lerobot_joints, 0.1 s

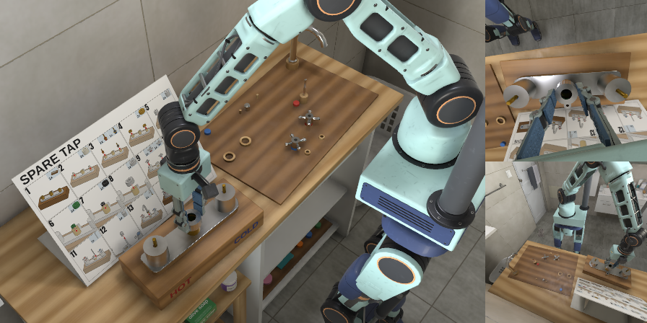R joints -43 40 8 99 -8 41 -129, 369 386 133, 0 0 -100, -6 100 0, 43. Torso joints 445. Base. Camera -144 858 1126, 40 -51 -76, -79 -61 -1
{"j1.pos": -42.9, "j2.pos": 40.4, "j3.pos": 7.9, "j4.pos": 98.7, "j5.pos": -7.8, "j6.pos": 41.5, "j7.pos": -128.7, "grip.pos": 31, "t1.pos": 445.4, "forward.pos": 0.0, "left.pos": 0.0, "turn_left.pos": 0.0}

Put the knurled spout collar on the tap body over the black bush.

{"j1.pos": -48.2, "j2.pos": 40.2, "j3.pos": 0.8, "j4.pos": 98.7, "j5.pos": -0.9, "j6.pos": 41.2, "j7.pos": -105.8, "grip.pos": 23, "t1.pos": 445.0, "forward.pos": 0.0, "left.pos": 0.2, "turn_left.pos": 0.0}
